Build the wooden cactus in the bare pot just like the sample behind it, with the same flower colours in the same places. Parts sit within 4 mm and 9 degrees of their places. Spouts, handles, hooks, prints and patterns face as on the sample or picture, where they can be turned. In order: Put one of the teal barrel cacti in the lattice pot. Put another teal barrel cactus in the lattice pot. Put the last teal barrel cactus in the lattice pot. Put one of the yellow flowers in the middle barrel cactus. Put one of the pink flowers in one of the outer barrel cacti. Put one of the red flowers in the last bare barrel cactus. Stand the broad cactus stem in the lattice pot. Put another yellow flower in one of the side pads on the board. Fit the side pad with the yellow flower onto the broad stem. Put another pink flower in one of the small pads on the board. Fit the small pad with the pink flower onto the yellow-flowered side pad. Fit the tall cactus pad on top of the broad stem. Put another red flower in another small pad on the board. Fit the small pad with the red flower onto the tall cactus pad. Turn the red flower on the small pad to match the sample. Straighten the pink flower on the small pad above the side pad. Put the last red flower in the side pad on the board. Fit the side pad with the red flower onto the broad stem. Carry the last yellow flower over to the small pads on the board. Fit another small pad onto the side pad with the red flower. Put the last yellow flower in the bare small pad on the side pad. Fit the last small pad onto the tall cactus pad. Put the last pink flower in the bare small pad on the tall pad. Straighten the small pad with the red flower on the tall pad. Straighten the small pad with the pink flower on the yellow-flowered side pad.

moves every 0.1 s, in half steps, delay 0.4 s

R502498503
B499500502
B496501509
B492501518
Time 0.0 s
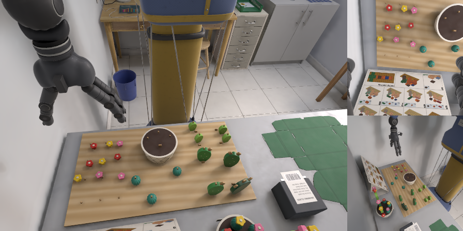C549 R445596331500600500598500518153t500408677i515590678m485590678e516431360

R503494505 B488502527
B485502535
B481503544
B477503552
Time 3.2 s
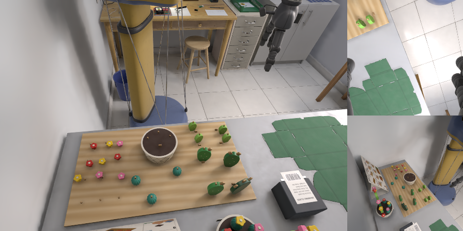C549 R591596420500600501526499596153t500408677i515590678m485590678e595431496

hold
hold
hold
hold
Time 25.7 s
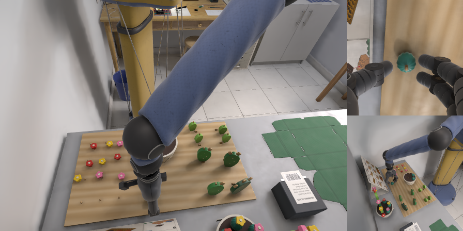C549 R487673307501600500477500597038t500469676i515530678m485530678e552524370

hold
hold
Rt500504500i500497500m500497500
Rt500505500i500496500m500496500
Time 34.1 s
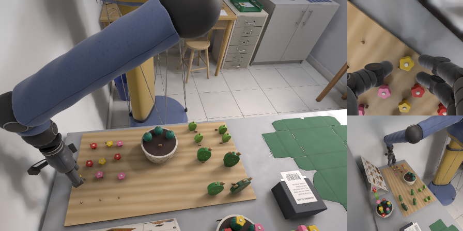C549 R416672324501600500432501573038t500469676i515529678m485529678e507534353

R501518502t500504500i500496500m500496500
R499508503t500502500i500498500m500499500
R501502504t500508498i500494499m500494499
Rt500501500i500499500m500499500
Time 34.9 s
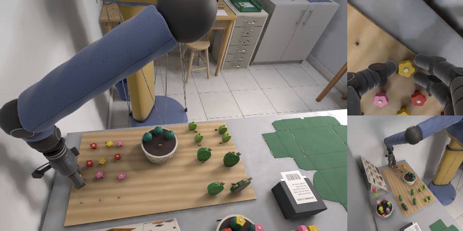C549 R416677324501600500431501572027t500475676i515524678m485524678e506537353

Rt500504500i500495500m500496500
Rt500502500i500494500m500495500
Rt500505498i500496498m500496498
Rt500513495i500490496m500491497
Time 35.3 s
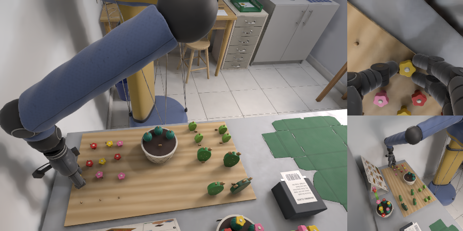C549 R417678324501600500431501572021t500478676i515521678m485522678e506537353

Rt500520491i500485493m500486494
Rt500521491i500485494m500485494
Ri500484494m500484494
hold
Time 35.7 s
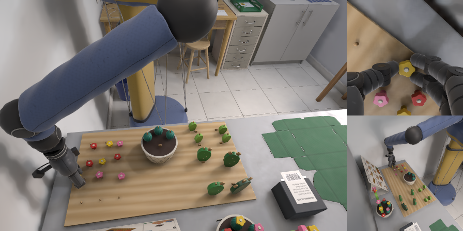C549 R417678324501600500431501572016t500480677i515517679m485518678e506537353

hold
R505470507
R515446511
R542438529
R567444544
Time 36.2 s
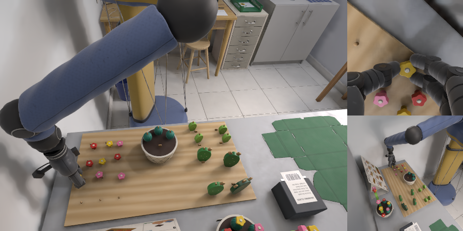C549 R417678324501600500431501572013t500482676i515516678m485518678e506537353

R584452554503500501500
R586456557
R586458557503500501500
R585460556
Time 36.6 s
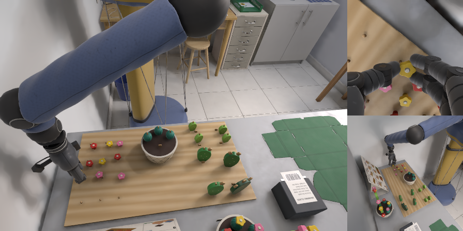C549 R421669326501600500431501572013t500482676i515516678m485518678e513533354

R586460557
R586460557503498501500
R585460556
R585460556503500501500
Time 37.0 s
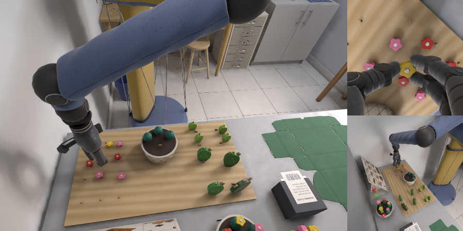C549 R436661336500600501431499572013t500482676i515516678m485518678e534528361

R585460556
R586460557503500501500
R583460557
R583464557
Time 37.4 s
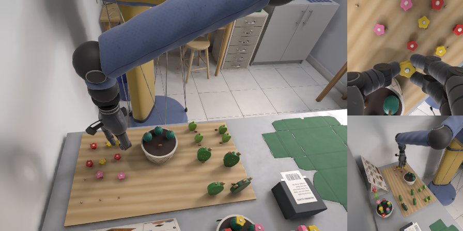C549 R457652349499600502430498572013t500482676i515516678m485518678e554521371

R578486553503500501500
R569508547
R541528530
R514536513
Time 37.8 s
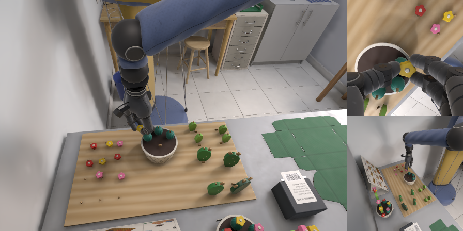C549 R473644360498600502431497572013t500482676i515516678m485518678e573513385

R498526501
hold
hold
R501496504
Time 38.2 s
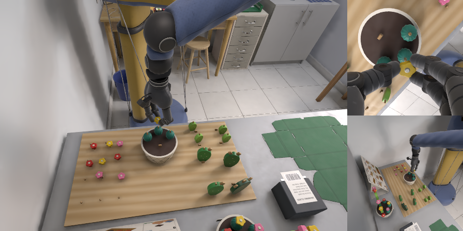C549 R489644370498600503431496572013t500482676i515516678m485518678e584512397

hold
hold
R497500502
R497504502
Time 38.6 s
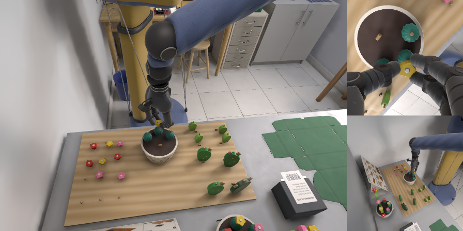C549 R489648370498600504431496572013t500482676i515516678m485518678e584514397

R497506502
R499504503
R499504503
R499504503
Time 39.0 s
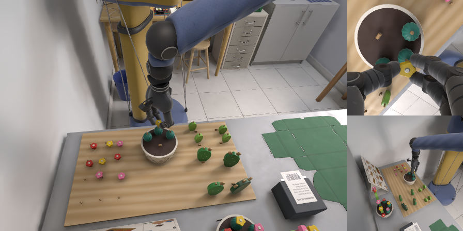C549 R490648370498600504431496572013t500482676i515516678m485518678e584515397

hold
R499500503
hold
hold
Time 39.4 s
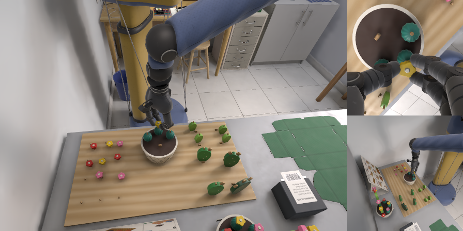C549 R489649370498600504431496572013t500482676i515516678m485518678e584516397

R498506501502500496500
R497512502
R497514502
R499512503
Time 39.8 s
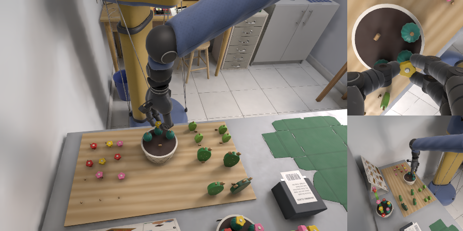C549 R489650370498600504431496572013t500482676i515516678m485518678e584516397

R499508503
hold
hold
R497504502t500510496i500492497m500491497
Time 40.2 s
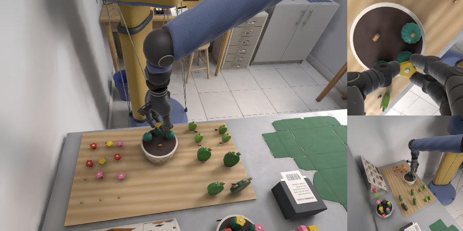C549 R489652370499600505430496572013t500482676i515516678m485518678e582518395

R497502502t500499500i500499500m500499500
R499500503t500499500i500501500m500501500
R499498503t500498500i500503500m500503500
R499496503t500497500i500504500m500504500
R497490502
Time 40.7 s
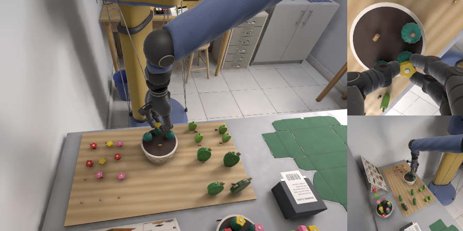C549 R489652370499600505430496572013t500482676i515517678m485518678e582518395

R494472502500510500500
R489454498498520501500t500499500i500502500
R477450482498536501500t500499500
R467460462498548501500t500499501
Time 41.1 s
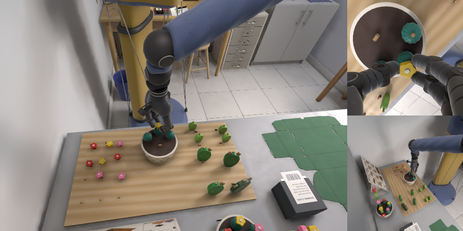C549 R489652370500600505430496572018t500480676i515519678m485520678e582518395

R456474448498554501500t500499501
R454488444498554501500
R454500444498554501500t500499500
R455508446497554502500
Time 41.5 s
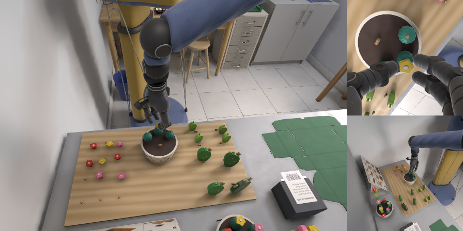C549 R487645368499600504442496581023t500477676i515522678m485523678e581512393

R456514448497554502500
R457520449497554502500
R456526450497556499500
R456530450497554499500
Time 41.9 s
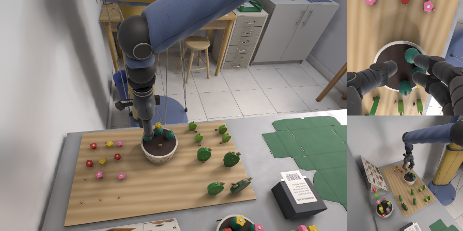C549 R478642356500600504478496598024t500476677i515523678m485523678e570508383

R460534452496554501500
R464540455497554502500
R467544460497554502500
R468548464497554499500
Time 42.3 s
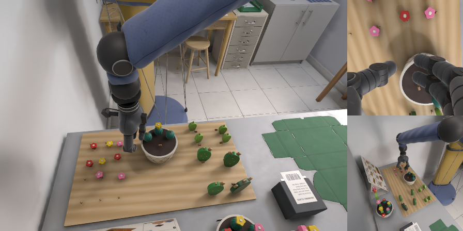C549 R469647345500600503519497598025t500475677i515523678m485523678e559508373

R470552467497554499500
R471554469497552499500
R481550479497540502500
R489542491498526501500
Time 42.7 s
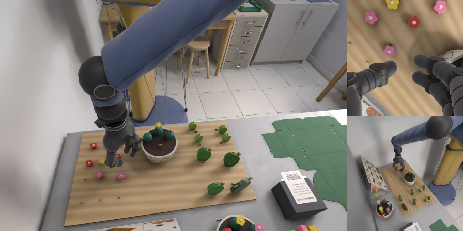C549 R462655335500600502551498586025t500475677i515523678m485523678e546510365

R497522499498512501500
hold
R501496504
hold
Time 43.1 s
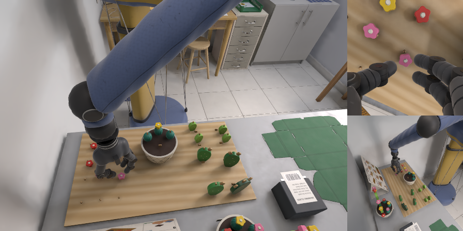C549 R456667328501600501580499560025t500475677i515523678m485523678e534513359

R499500503
R499512503500502500500
R499524506
R499526506499502498500
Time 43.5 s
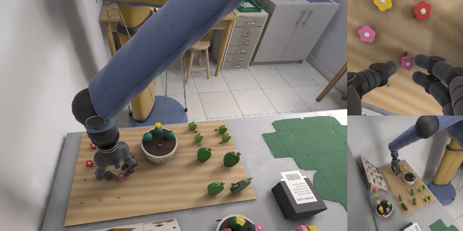C549 R456672327500600500585500553025t500475677i515523678m485523678e533514359

R499518503
R499508503
hold
hold
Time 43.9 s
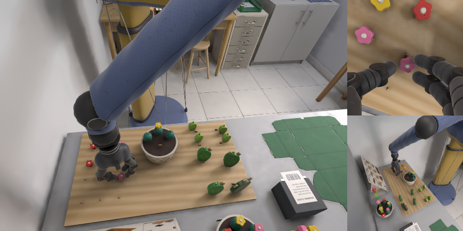C549 R456675328500600500585500553025t500475677i515523678m485523678e532516358

hold
Rt500505500i500495500m500495500
hold
Rt500505500i500495500m500495500
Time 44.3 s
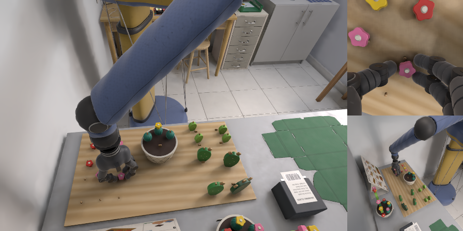C549 R456678328501600500585500552025t500475677i515523678m485523678e531517358

Rt500502500i500495500m500499500
Rt500500499i500495500
Rt500505498i500497499m500496499
Rt500513495i500493496m500490496
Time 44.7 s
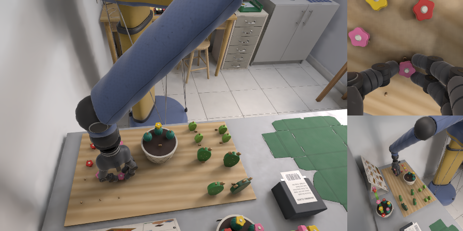C549 R456678328501600500585500552018t500479677i515519678m485520678e531517358

Rt500517493i500490495m500487495
Rt500515494
hold
hold
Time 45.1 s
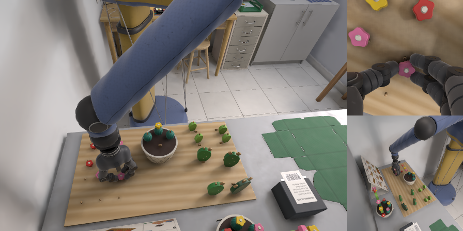C549 R456678328501600500585500552016t500480676i515517678m485519678e531517358

R503472505500498500500
R510446510500494500500
R532432529500486500500
R554434550502480499500t500516494i500488495m500487495
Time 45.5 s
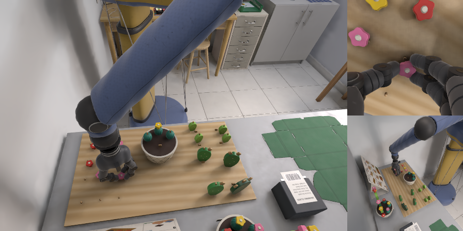C549 R456678328501600500585500552013t500482676i515517678m485518678e531517358

R568438560502476499500t500518493i500486495m500485495
R571444563502476499500t500520492i500485494m500484494
R571446563503476498500
R571446563503476498500i500484494
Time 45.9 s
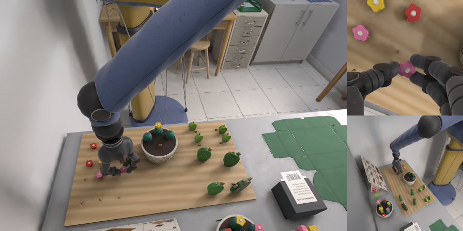C549 R460667331501600500581500558013t500482676i515517678m485518678e537512360

R569446561503476498500
R571446563503476498500
R572446565502476499500
R571450563502476499500
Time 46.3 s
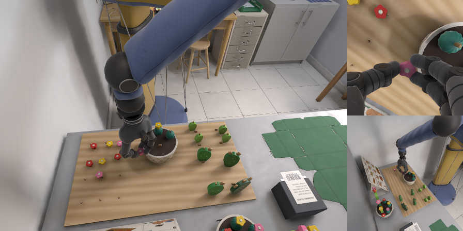C549 R475655344502600501570498571013t500482676i515517678m485518678e554503370

R567472558503478498500
R554498550503480498500
R533522530502486499500
R511534512502492499500
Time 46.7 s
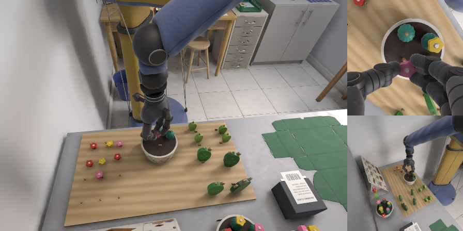C549 R491644357502600502556497583013t500482676i515517678m485518678e570494383

R499526503
hold
hold
hold
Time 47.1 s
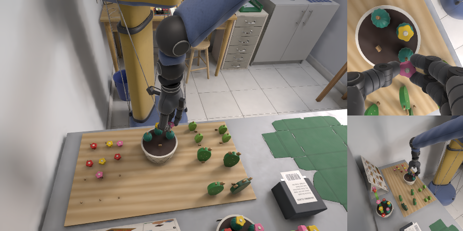C549 R501644365503600503546496589013t500482676i515517678m485518678e580492393

hold
hold
R497502502
R495504503499502498500
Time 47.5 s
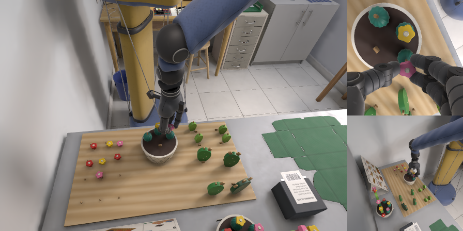C549 R501648365503600504544495590013t500482676i515517678m485518678e579495392

R497504502
R498504504
R499504503
R499504503
